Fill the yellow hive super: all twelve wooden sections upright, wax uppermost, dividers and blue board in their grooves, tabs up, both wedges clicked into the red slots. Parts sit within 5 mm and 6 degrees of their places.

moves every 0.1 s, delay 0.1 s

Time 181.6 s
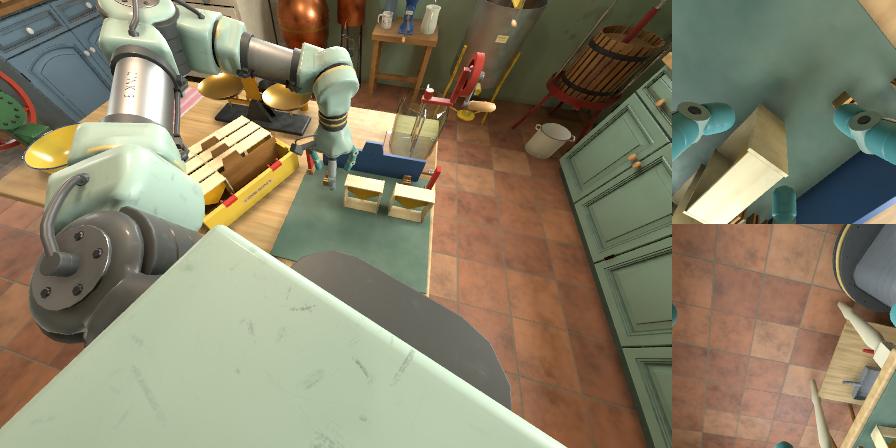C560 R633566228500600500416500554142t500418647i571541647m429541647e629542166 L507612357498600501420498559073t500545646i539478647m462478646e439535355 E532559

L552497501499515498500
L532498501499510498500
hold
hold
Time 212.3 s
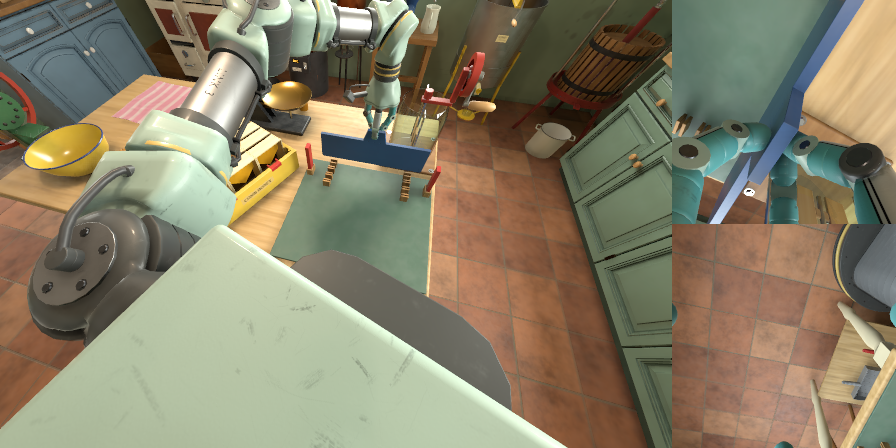C560 R632566227500600500416500554142t500418647i571541647m429541647e629542166 L529598393500600500428500570004t500506646i515491647m494496645e470532354 E532559

L472434492499491500500t500485491i480512488m517510488
L455447488499486500500
L439466484499480500500
L429481482499477500500
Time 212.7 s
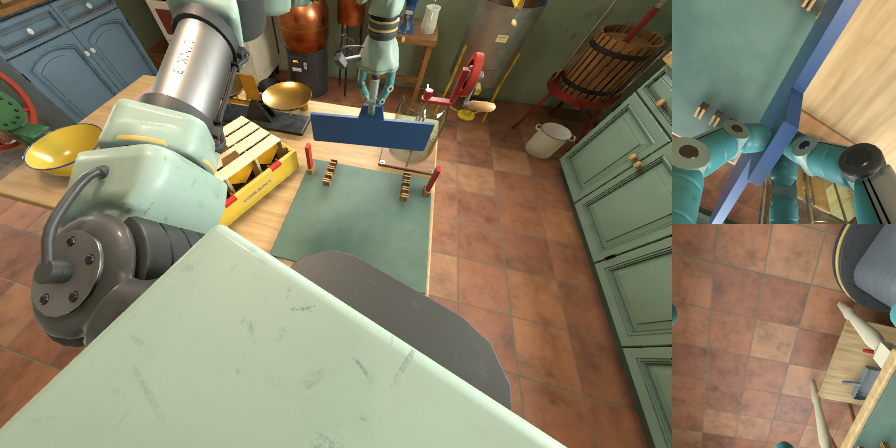C560 R632566227500600500416500554142t500418647i571541647m429541647e628542166 L519584390500600500421500561004t500506646i515490646m494497645e458521353 E532559

L425492481499475500500
L424496480499475500500
L424498480499475500500
L424498480499475500500
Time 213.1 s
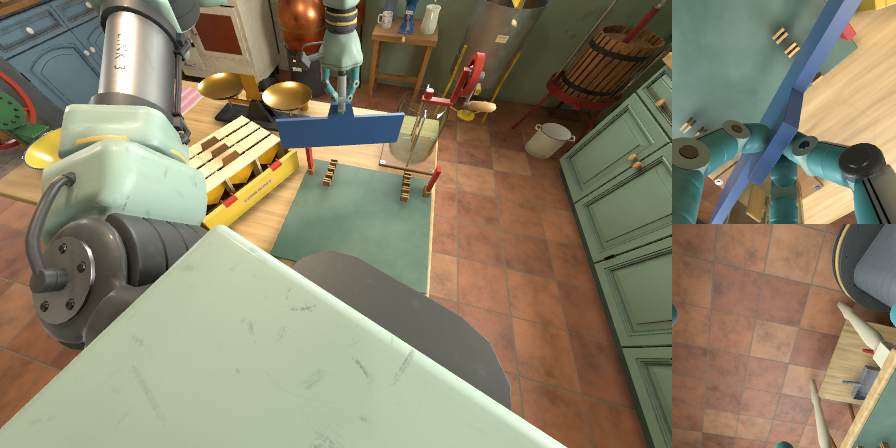C560 R632566227500600500416500554142t500418647i571541647m429541647e629542166 L497582385500600500408500539004t500506646i515490646m494497645e435520350 E532559

L424499480499475500500
L424499480499475500500e433510474
L423499480499475500500
L424498480499475500500
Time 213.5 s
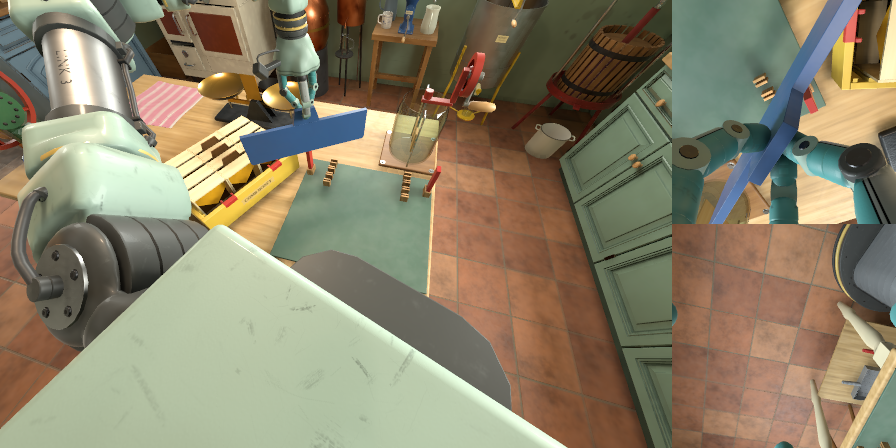C560 R632566227500600500416500554142t500418647i571541647m429541647e629542166 L474582379501600499401501514004t500506646i515490646m494497645e413524342 E532559

L424499479499475500500
L425499479499475500500
L425500480499475501500
L426500481499475501500
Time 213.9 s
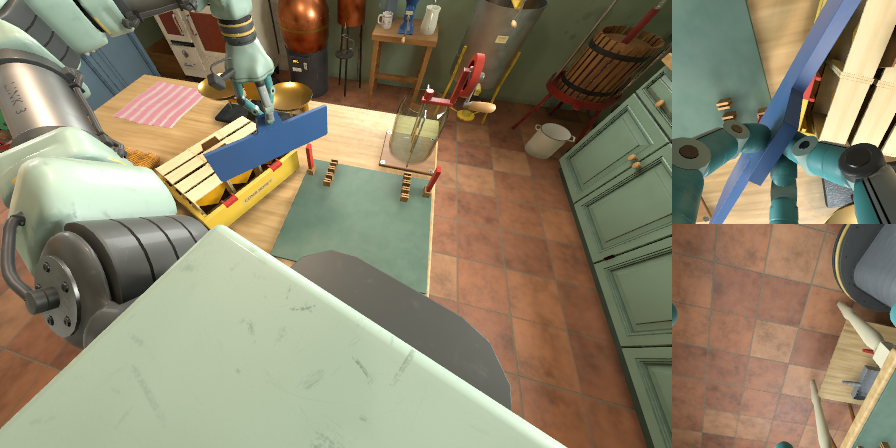C560 R633566228500600500416500554142t500418647i571541647m429541647e629542166 L449582373502600499401501484004t500506646i515490646m494497645e395532332 E532559

L435504483499478501500
L448508486499482500500
L466512490
L482513494499494501500
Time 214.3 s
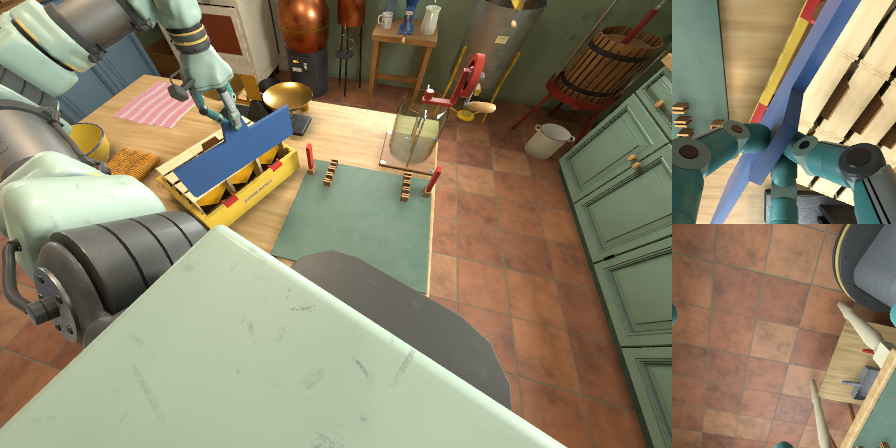C560 R633566228500600500416500554142t500418647i571541647m429541647e630542167 L434585369502600499406502467004t500506646i515490646m494497645e385544322 E532559

L493509497
L498505498500499501500
hold
hold
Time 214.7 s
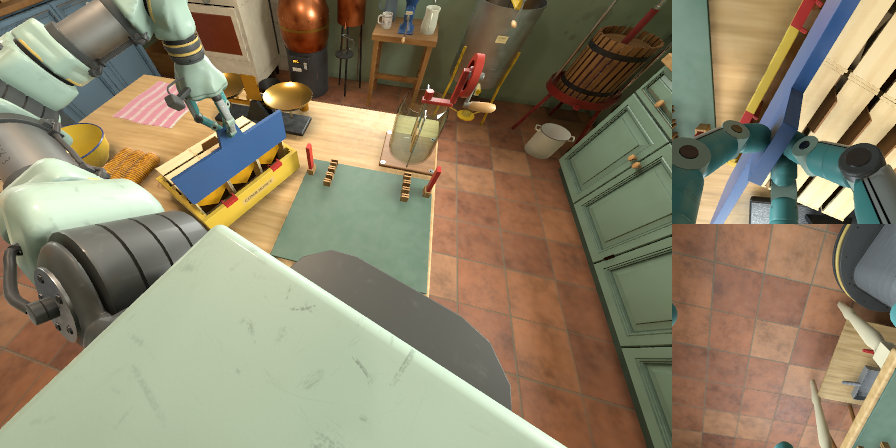C560 R633566228500600500416500554142t500418647i571541647m429541647e629542166 L432587369501600498406501465004t500506646i515490646m494497645e384546321 E532559

hold
hold
hold
hold
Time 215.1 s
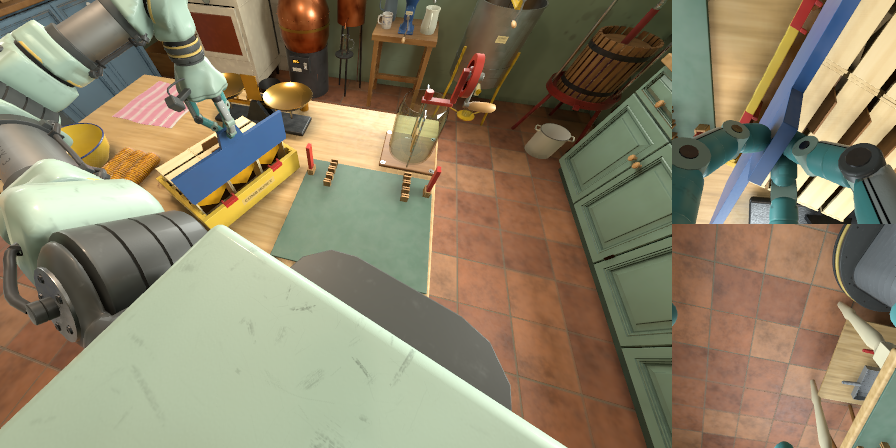C560 R633566228500600500416500554142t500418647i571541647m429541647e630542166 L432587369501600498406501465004t500506646i515490646m494497645e384546321 E532559

hold
L501498499
hold
hold
hold
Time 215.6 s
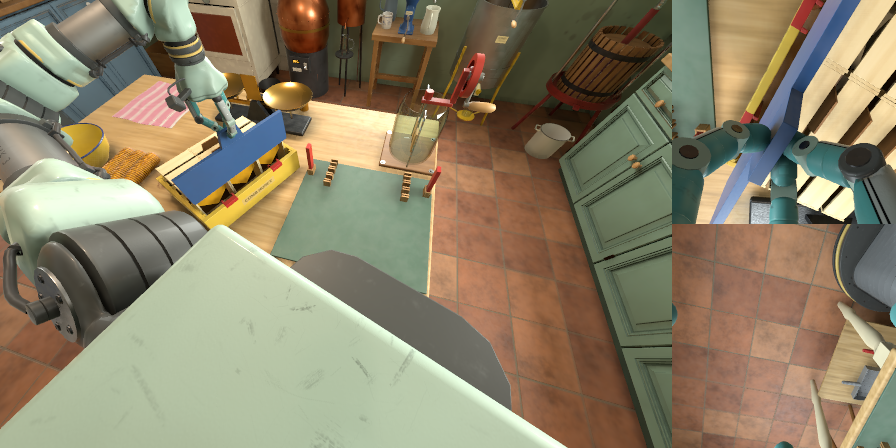C560 R633566228500600500416500554142t500418647i571541647m429541647e629542166 L433587369501600498406501465004t500506646i515490646m494497645e384546321 E532559

hold
L499507503497501501500
L499516506494502503500
L498523507
L498524505
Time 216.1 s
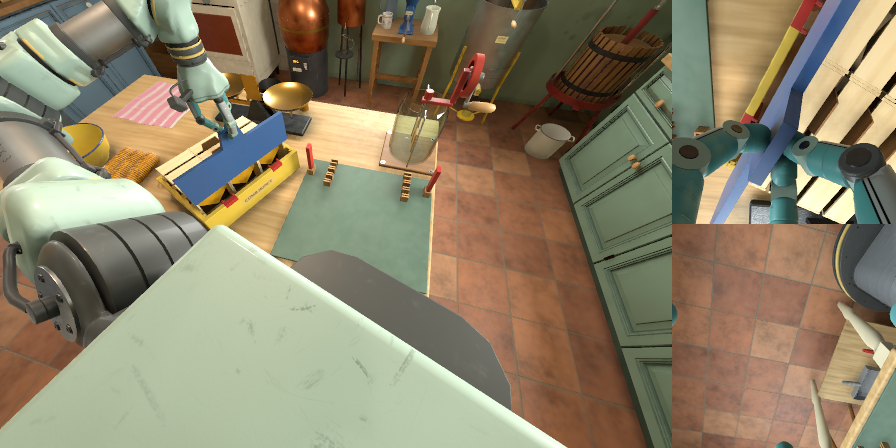C560 R633566228500600500416500554142t500418647i571541647m429541647e630542167 L433590370500600495406498466004t500506646i515490646m494497645e385544323 E532559

L498523503
L498521500
L498518499
L499514499
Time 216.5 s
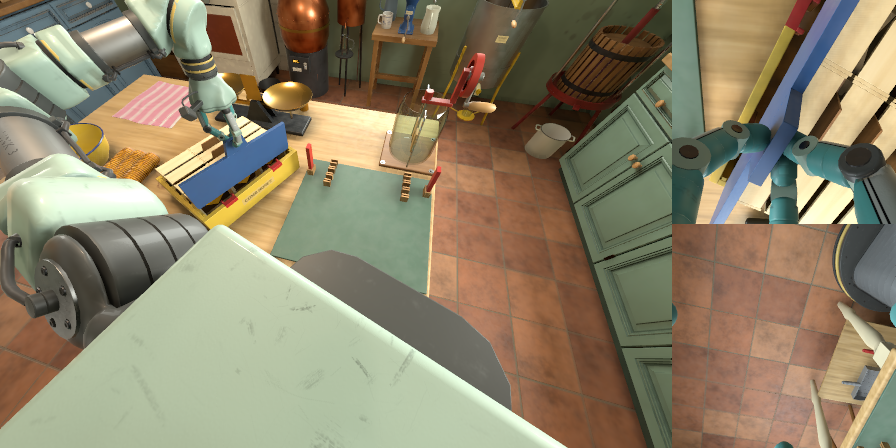C560 R633566228500600500416500554142t500418647i571541647m429541647e629542166 L432598371498600493406496467004t500506646i515490646m494497645e385545323 E532559

L501510501
L502506502
L500506500502500498500
L498508497503500497500
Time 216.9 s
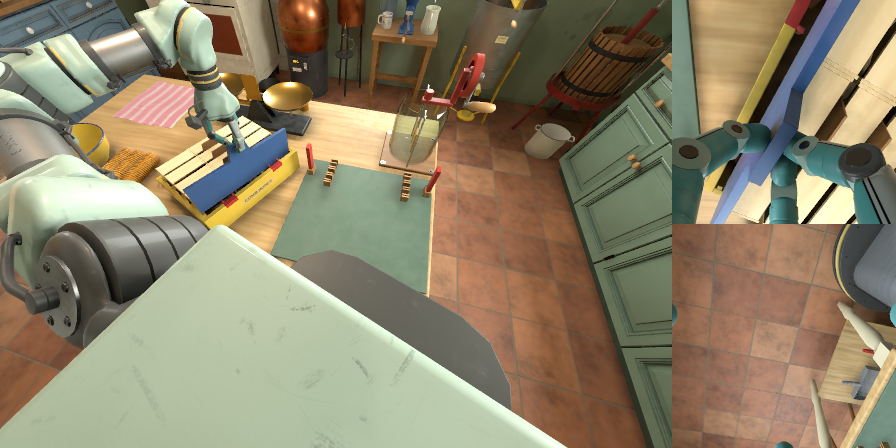C560 R633566228500600500416500554142t500418647i571541647m429541647e630542166 L432602372498600493406496467004t500506646i515490646m494497645e386545324 E532559

L496512494504500496500
L495516493504500496500
L496522494
L497528496502500498500
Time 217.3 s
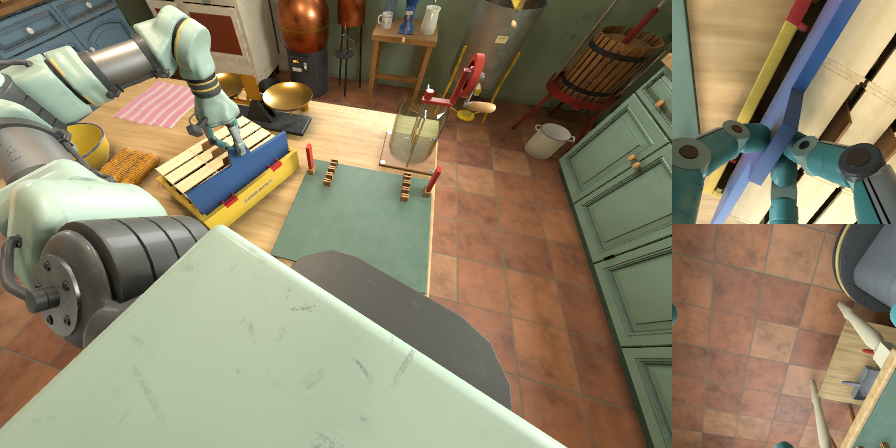C560 R633566228500600500416500554142t500418647i571541647m429541647e630542166 L431606371502600496406501467004t500506646i515490646m494497645e383549320 E532559

L499529497
L500526498
L500519499501500500500
L499512499
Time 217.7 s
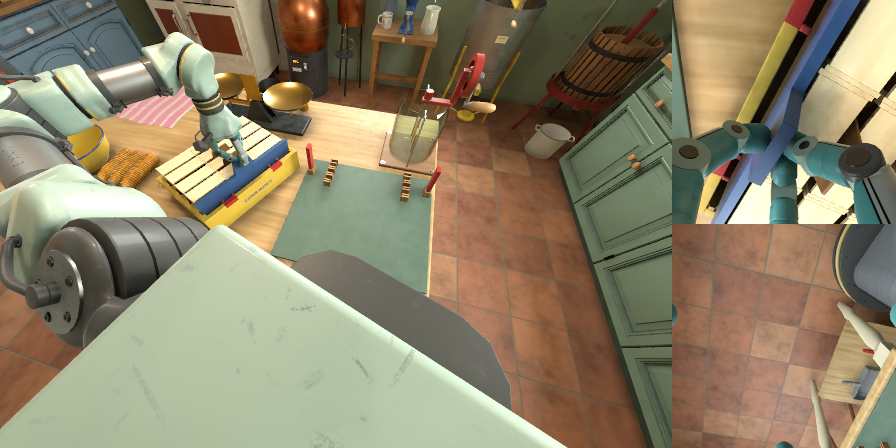C560 R633566228500600500416500554142t500418647i571541647m429541647e630542166 L431615370503600497406502467004t500506646i515490646m494497645e382551319 E532559

L499506499
hold
hold
hold
